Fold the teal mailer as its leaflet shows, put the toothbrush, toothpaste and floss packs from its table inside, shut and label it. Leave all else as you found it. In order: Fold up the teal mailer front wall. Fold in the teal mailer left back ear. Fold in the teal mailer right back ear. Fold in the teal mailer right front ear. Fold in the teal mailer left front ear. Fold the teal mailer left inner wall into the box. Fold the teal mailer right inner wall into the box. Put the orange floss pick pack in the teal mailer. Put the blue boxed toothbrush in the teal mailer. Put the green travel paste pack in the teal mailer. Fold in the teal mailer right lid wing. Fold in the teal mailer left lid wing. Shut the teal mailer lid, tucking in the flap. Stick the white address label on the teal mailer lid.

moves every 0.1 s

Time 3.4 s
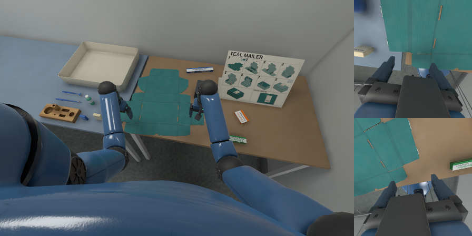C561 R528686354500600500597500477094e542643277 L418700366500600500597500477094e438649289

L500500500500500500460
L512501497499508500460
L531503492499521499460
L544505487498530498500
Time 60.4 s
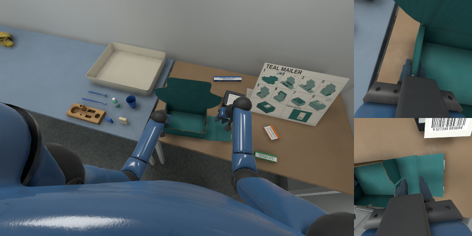C560 R560703357484597517597519485032e556648269 L478716371505587548598504483015e448654269

R548523492490501491500
R544521492492501491500
R536517494493501493500
R526512496495500495500
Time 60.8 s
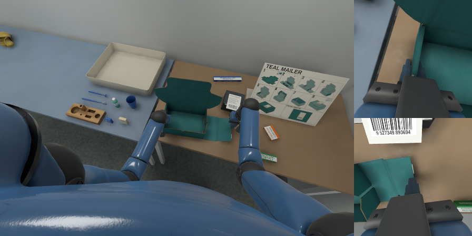C560 R579712353496600504598505482000e560645274 L478716371505587548598504483015e448654269

R514506499498500497500
hold
hold
hold
hold
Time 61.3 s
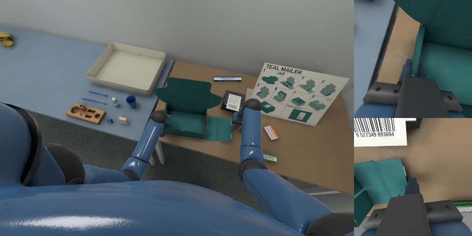C560 R582713352498600502598502482000e561645275 L478716371505587548598504483015e448654269

R500502502
R499507502499500500500
R498514502
R498517502
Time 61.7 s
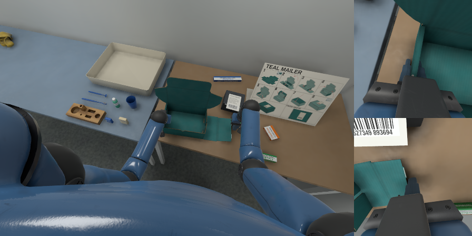C560 R582717352498600502598502482000e561644276 L478716371505587548598504483015e448654269

R499515502
R497509502
R492504503500500501500
R491498504501500505500
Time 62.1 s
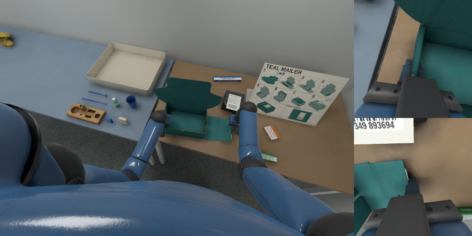C560 R580720352497600502598503482000e561644276 L478716371505587548598504483015e448654269

R493492504503500511500
R493488504505500516500
R492485504506499519500
R489481504506499519500
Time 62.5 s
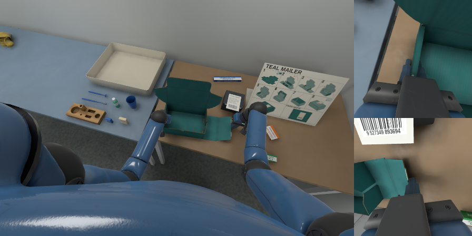C560 R577713353473596510595528484000e564645274 L477716371505587548598504483015e448654269

R487477504506499518500
R485474505506499514500
R482472506505499507500
R484477505504500502500
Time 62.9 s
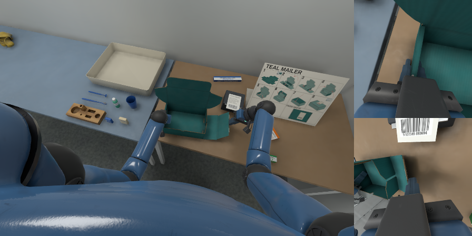C560 R570701355458589518589544489000e565646271 L478716371505587548598504483015e448654269

R492489503502500501500
hold
hold
hold
